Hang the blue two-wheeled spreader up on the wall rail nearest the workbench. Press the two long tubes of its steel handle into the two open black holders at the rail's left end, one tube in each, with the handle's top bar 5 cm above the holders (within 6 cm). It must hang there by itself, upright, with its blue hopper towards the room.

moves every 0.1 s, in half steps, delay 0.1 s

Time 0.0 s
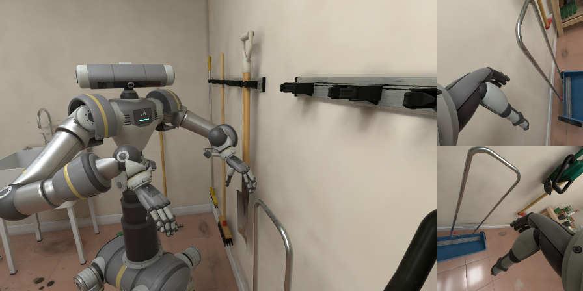C516 R459596399500600500583500444081t513490603i518589604m503590605r489590602l476588586e365578398 L516598459500600500417500556081t513510603i518411604m503411605r489410602l476412586e510575548

hold
E510491
E535469
R500500500 E564443
E584425
E582427
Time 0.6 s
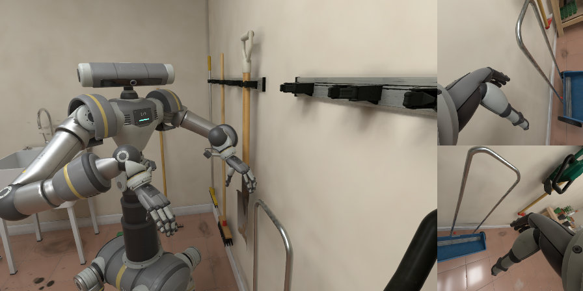C516 R458596399500600500583500444081t513490603i518589604m503590605r489590602l476588586e365578399 L516598459500600500417500556081t513510603i518411604m503411605r489410602l476412586e510575548

E559448
hold
hold
hold
hold
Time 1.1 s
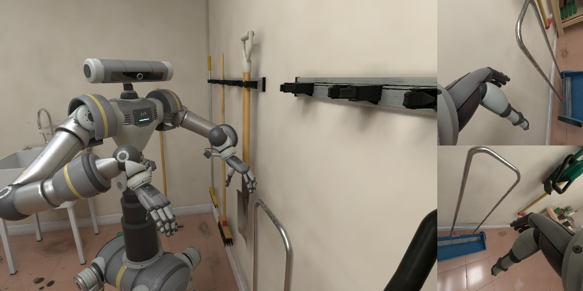C516 R458596399500600500583500444081t513490603i518589604m503590605r489590602l476588586e365578398 L516598459500600500417500556081t513510603i518411604m503411605r489410602l476412586e510575548

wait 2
R514494502497496492500t500501500i500499500m500499500r500499500l500499500
R531486504493492485500t500504501i500496501m500496500r500496500l500497502
R545482505490488480500t500507501i500493501m500492500r500492500l500495503
R552478505486484475500t500510501i500491501m500490500r500490500l500493504
R556478507486484473500t500511500i500489500m500489500r500489500l501493503
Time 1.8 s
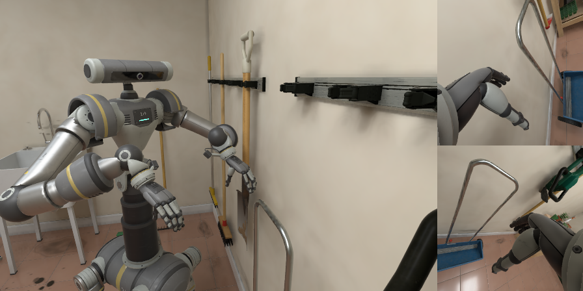C516 R465593399509599495585490449080t513493604i518585605m503586605r490586602l476585587e367579399 L516598459500600500417500556081t513510603i518411604m503411605r489410602l476412586e510575548

R558480506486484473500t500511500i500489500m500489500r500489500l501492503
R559482504486484473500t500511500i500489500m500489500r500489500l500491502
R559482504488484471500t500503500i500499500m500499500r500494500
R559484504488484471500t500513499i500495500m500497500r500495500l500493500
R559486504486484473500t500501500i500499500r500499500l500499500e526528517
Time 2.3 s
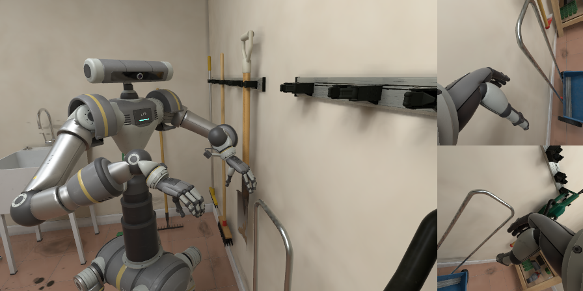C516 R483587400538591486585459467050t513508605i518571606m503572605r490569602l477572592e374585402 L516598459500600500417500556081t513510603i518411604m503411605r489410602l476412586e510575548

R558486503486484473500t500504500i500495500m500495500r500497500l500497500
R558488503486484473500i500497500m500495500
R560488502486484473500t501515498i500492499m500497499
R561490503488484471500t500501500i500499500m500499500
R562490502488484471500t500498500m500499500
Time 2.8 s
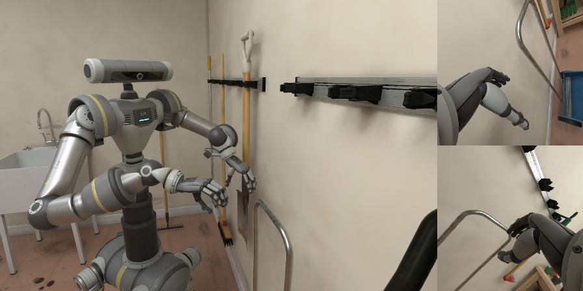C516 R498583401559578482577438485038t513515604i518565605m503566605r490566602l477568592e380589405 L516598459500600500417500556081t513510603i518411604m503411605r489410602l476412586e510575548

R560492502486486473500
R554494501486484473500i500501500
R548496500486484473500
R537496499489488476500
R528498501491490482500
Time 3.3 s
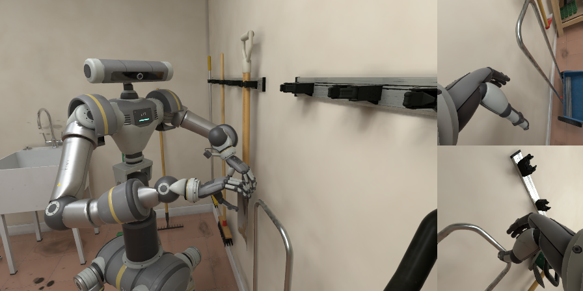C516 R515581401580558484559420504039t513514604i518565605m503565605r490566602l477568592e390591406 L516598459500600500417500556081t513510603i518411604m503411605r489410602l476412586e510575548

R516498500
hold
hold
R516512498
R536524494
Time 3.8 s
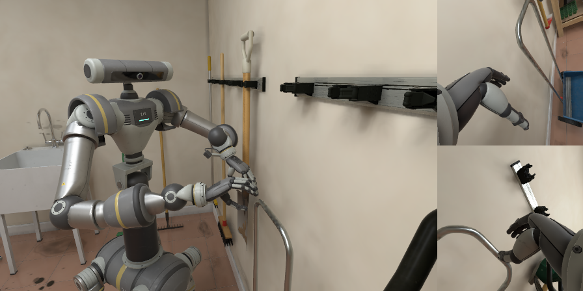C516 R519580401585551485552415510039t513514604i518565605m503565605r490566602l477568592e393591407 L516598459500600500417500556081t513510603i518411604m503411605r489410602l476412586e510575548

R549530495
R552532492
R546528494
R536522494t500502500i500498500m500498500r500498500l500498500
R528516496t500505500i500494500m500495500r500495500l500494500
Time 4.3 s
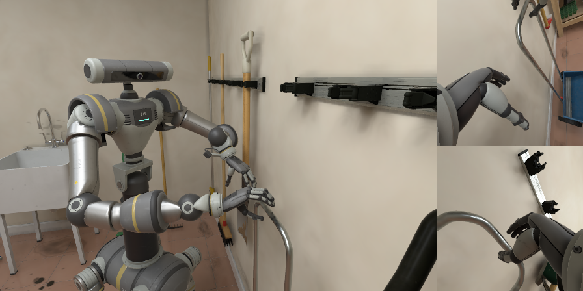C516 R531587399585551485553416510039t513514604i518565605m503565605r490566602l477568592e404590409 L516598459500600500417500556081t513510603i518411604m503411605r489410602l476412586e510575548

R520512497t500508500i500491500m500492500r500491500l500491500
Rt500504500i500495500m500495500r500495500l500495500
R502502499499498498500t500504500i500494500m500495500r500495500l500495500
Rt500503500m500496500r500496500l500496500
R500500500500500500500t500504500i500494500m500495500r500495500l500495500
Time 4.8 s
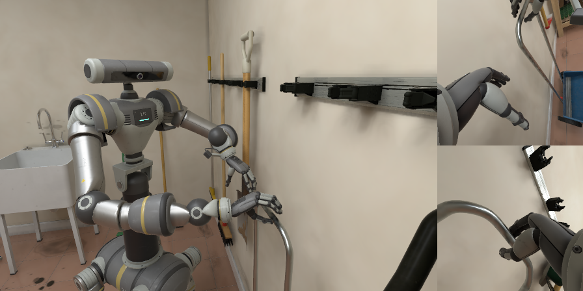C516 R535590399585550486552415511026t513520604i518558605m503558605r490559602l476560592e408589410 L516598459500600500417500556081t513510603i518411604m503411605r489410602l476412586e510575548

Rt500504500i500494500m500495500r500495500l500495500
Rt500504500i500494500m500495500r500495500l501495500
Rt500504500i500494500m500495500r500495500l501495500
Rt500504500i500494500m500495500r500494500l500495500
Rt500504500i500494500m500495500r500494500l500495500
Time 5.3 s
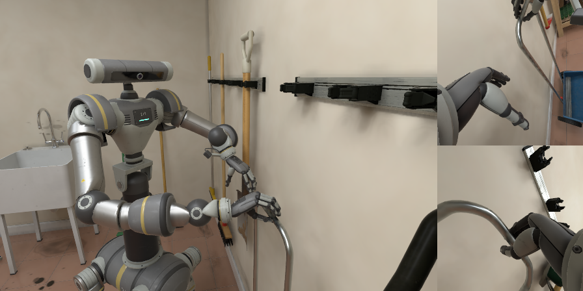C516 R535590399585550486552415511012t513525604i518549606m503551605r490551602l477552592e408589410 L516598459500600500417500556081t513510603i518411604m503411605r489410602l476412586e510575548

Rt500505500i500494499m500495500r500494500l500495500
Rt500505500i500496499m500495500r500500499l500495500
R499502498t500505500i500498499m500495500
Rt500507498i499495499m500498499r500497499l501499500
Rt502522490i499487495m500496497r501496498l501497499
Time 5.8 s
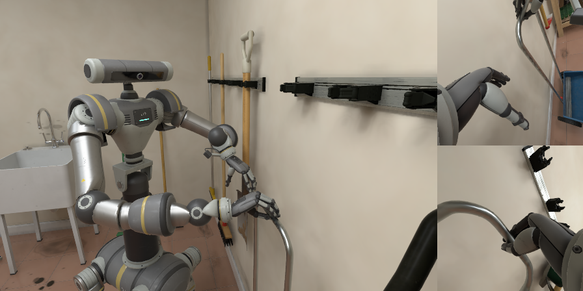C516 R535590399585550485552415511000t513530605i518544606m503543606r489549602l476546592e408588410 L516598459500600500417500556081t513510603i518411604m503411605r489410602l476412586e510575548

Rt505534479i498479489m501493494r501494498
Rt505536476i497476486m501492494r501492497l501496498
Rt504534478i494477487m500493496r501494497l502495498
Rt504533479r501493497
Rl503495499
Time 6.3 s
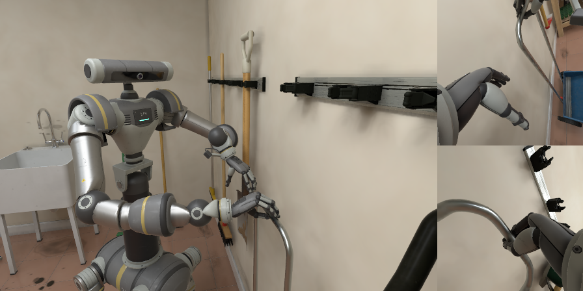C516 R535590399585550485552415512000t513535603i518541605m505539602r490547602l476547592e409589410 L516598459500600500417500556081t513510603i518411604m503411605r489410602l476412586e510575548

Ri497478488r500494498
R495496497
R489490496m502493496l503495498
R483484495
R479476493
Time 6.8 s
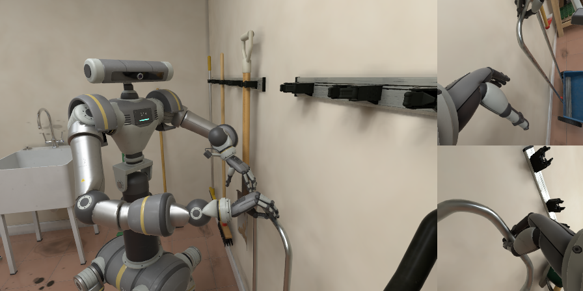C516 R534590398585550485552416512000t513534603i518541605m503539603r489546602l476547592e408589409 L516598459500600500417500556081t513510603i518411604m503411605r489410602l476412586e510575548

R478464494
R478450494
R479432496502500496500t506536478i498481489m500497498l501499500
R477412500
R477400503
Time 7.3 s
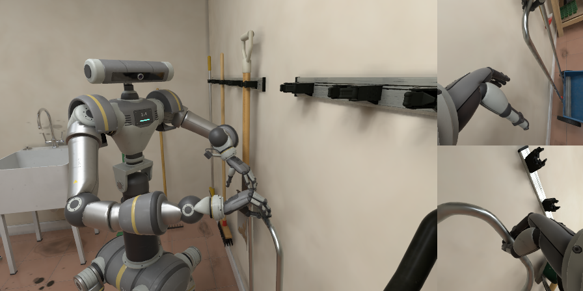C516 R529584396585551485553416510000t513529604i517537604m503537602r490543601l478544591e402587406 L517598458500600500417500556081t513510603i518411604m503411605r489410602l476412586e510575548

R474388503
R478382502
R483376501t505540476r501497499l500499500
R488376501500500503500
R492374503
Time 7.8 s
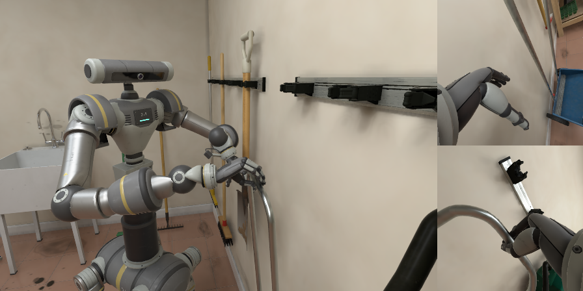C516 R526562396585550485552415510000t514529604i517538604m503536601r490542601l478544592e400578399 L517598458500600500417500556081t513510603i518411604m503411605r489410602l476412586e510575548

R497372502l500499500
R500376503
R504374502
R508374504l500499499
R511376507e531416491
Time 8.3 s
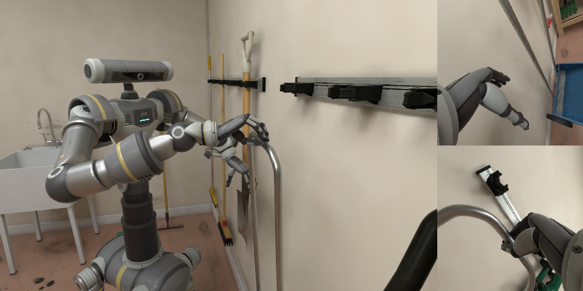C516 R527535396585551486552415510000t514529604i517537604m503536602r490542601l477543592e405560393 L517598458500600500417500556081t513510603i518411604m503411605r489410602l476412586e510575548

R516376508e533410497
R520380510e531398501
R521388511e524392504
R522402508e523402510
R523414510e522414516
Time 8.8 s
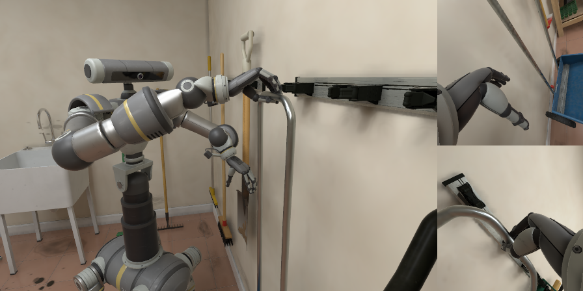C516 R535509397585551486553416510000t514529604i517537604m503536601r490542601l477543591e414538393 L517598458500600500417500556081t513510603i518411604m503411605r489410602l476412586e510575548

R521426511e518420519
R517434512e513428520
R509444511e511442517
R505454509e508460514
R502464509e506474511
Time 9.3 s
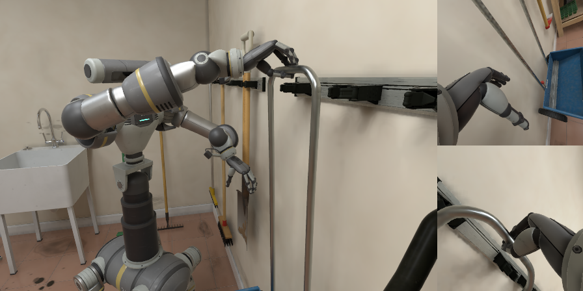C516 R542497398585551486552415510000t513529604i517537603m503537602r490543602l477544591e420522397 L517598458500600500417500556081t513510603i518411604m503411605r489410602l476412586e510575548

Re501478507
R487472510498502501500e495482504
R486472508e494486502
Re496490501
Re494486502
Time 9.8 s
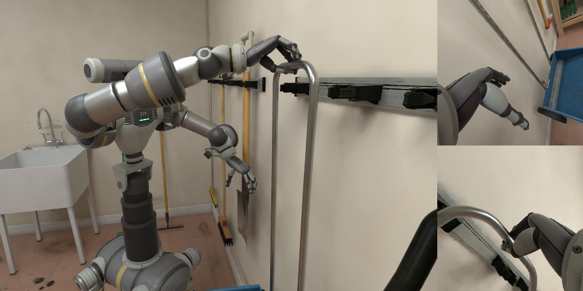C516 R544495397584551485553416510000t514529604i517537603m503536601r490541601l477543591e421520398 L516598458500600500417500556081t513510603i518411604m503411605r489410602l476412586e510575548

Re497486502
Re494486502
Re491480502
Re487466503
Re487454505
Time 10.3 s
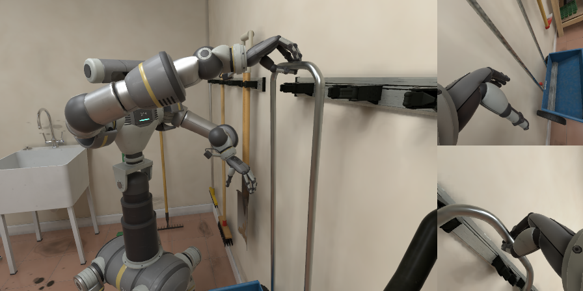C516 R544495398584551485553416510000t513529604i517537603m503537602r490543602l477543591e421519398 L517598458500600500417500556081t513510603i518411604m503411605r489410602l476412586e510575548

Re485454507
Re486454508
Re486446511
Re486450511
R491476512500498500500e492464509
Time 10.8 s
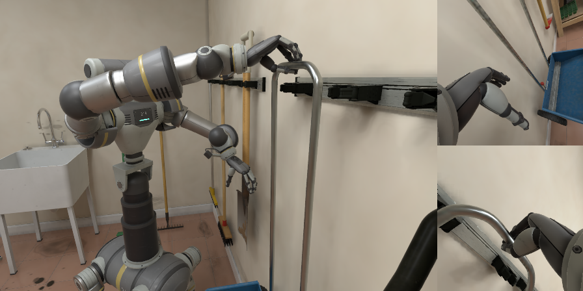C516 R544495397585551485553416510000t514529604i517537603m503536602r490542601l477543591e418510400 L517598458500600500417500556081t513510603i518411604m503411605r489410602l476412586e510575548

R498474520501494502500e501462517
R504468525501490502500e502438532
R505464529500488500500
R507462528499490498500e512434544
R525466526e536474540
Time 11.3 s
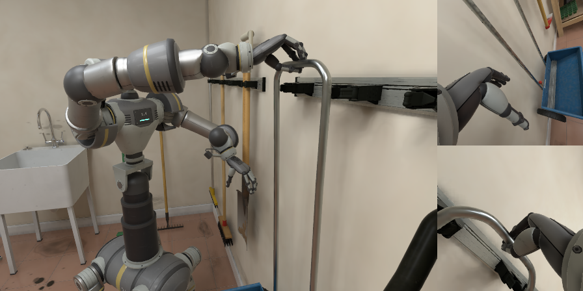C516 R547494400585552491553416513000t513529604i517537603m503536602r490542601l477543591e420500406 L517598458500600500417500556081t513510603i518411604m503411605r489410602l476412586e510575548

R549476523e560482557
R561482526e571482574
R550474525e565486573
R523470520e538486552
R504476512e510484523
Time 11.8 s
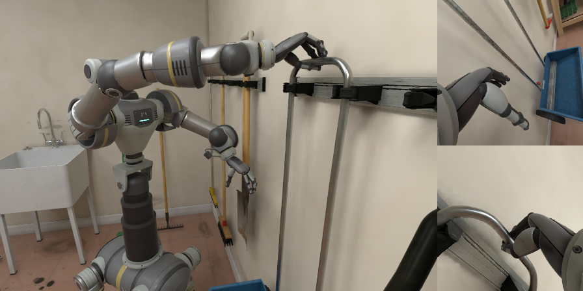C516 R560493403586551493552416514000t513527604i517535603m504535601r490541600l477543591e435500418 L516598458500600500417500556081t513510603i518411604m503411605r489410602l476412586e510575548

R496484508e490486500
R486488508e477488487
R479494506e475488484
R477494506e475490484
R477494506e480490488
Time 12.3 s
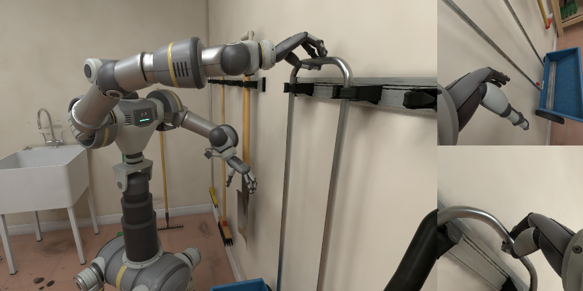C516 R559493403586550493551415514000t513530604i517537603m503536601r490541601l477543591e432500415 L517598458500600500417500556081t513510603i518411604m503411605r489410602l476412586e510575548

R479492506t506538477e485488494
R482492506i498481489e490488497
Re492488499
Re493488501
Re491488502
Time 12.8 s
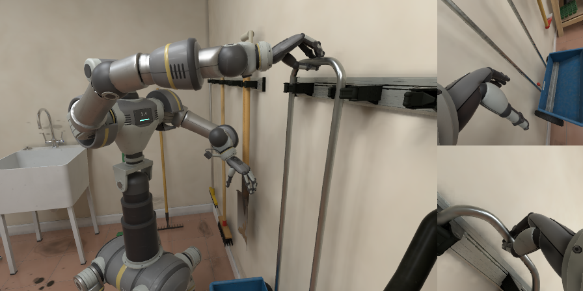C516 R558493403586551493551415514000t513531603i517539604m503536601r490541601l477544591e431501414 L517598458500600500417500556081t513510603i518411604m503411605r489410602l476412586e510574548

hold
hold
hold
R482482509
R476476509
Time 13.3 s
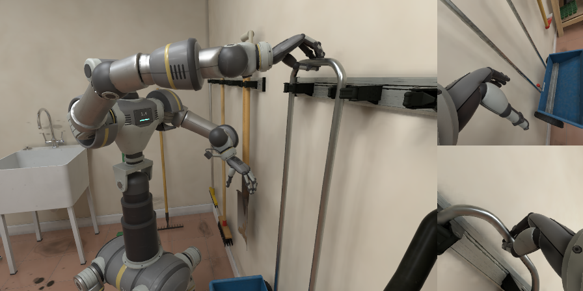C516 R558494403586551493551415514000t513531603i517539604m503536601r490541601l477544591e431501414 L517598458500600500417500556081t513510603i518411604m503411605r489410602l476412586e510575548

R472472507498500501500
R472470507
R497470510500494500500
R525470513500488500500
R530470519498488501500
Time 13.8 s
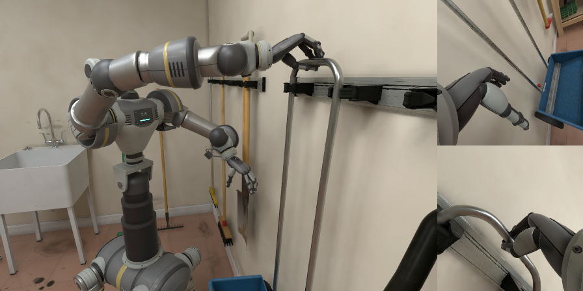C516 R558493403586551494552416515000t515529604i517538604m504535600r490540600l477543591e432499416 L517598458500600500417500556081t513510603i518411604m503411605r489410602l476412586e510575548

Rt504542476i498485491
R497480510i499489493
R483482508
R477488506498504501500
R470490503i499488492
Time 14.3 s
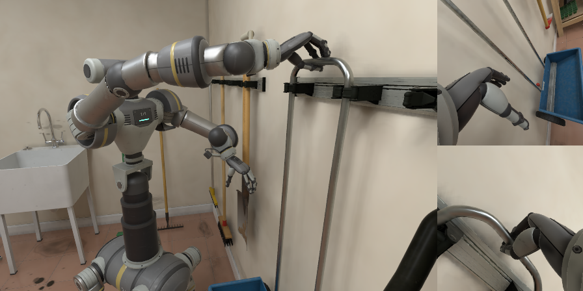C516 R561493404586551499550415518000t514526604i517533602m504534600r491540600l477543591e437500420 L517598458500600500417500556081t513510603i518411604m503411605r489410602l476412586e510575548

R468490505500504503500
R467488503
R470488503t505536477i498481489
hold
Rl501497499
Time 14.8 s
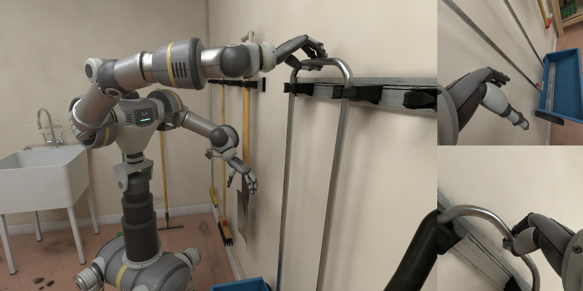C516 R559494404586551497551416517000t513534603i517541605m503536601r490541601l476546592e433499416 L517599458500600500417500556081t513510603i518411604m503411605r489410602l476412586e510575548

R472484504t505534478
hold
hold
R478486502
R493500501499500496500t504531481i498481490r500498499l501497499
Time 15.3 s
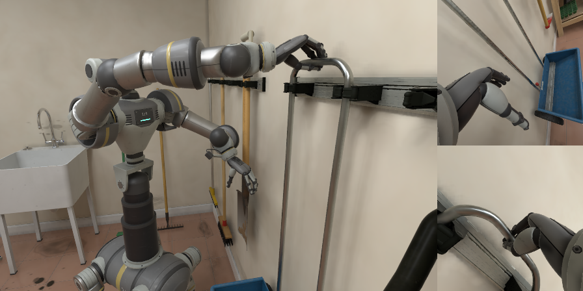C516 R559494404585552497551416517000t513534603i518541605m503536601r490541601l476546592e433499416 L517599458500600500417500556081t513510603i518411604m503411605r489410602l476412586e510575548

R494500502t502516493i499491496m500499499r500499500l500499500
R493500501t499500500i500501500m500501500r500501500l500501500
Rt500499500
Ri500501500m500502501r500502500l500502500
Rt500501499i500501500r500502500
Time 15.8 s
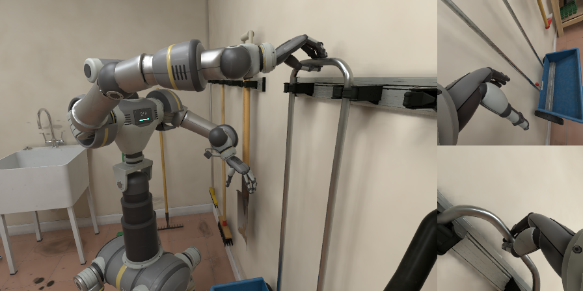C516 R559494404587549498549415517000t513530604i518542605m503537602r490543601l477547592e434501416 L516598459500600500417500556081t513510603i518411604m503411605r489410602l476412586e510575548

Rt500501499i500502500m499502500r500502500l500503500
Rt500497499i500507500m498508500r500507500l500505500
Rt500490500i500512500m498514501r500511501l499509500
Rt499484501i500514501m499521502r499514501l500508500
Rt499488501i500511500m500517502r500509501l500510500
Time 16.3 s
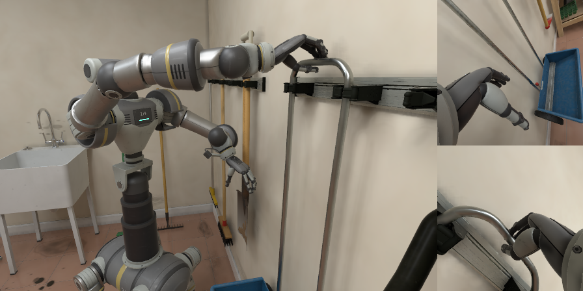C516 R558494404587550497550415517011t513525603i518551605m502547602r490552602l476554592e434501416 L516598459500600500417500556081t513510603i518411604m503411605r489410602l476412586e510575548

Rt500495501m502510502r500506500
Rt500501501i500503500
Rm501500501
Rt500501500i500502500m500500501r500502500l500501500
R493496501t500497500i500505500m500504501r500505500l500505500
R483490501t500493500i500508500m500508500r500508500l500507500
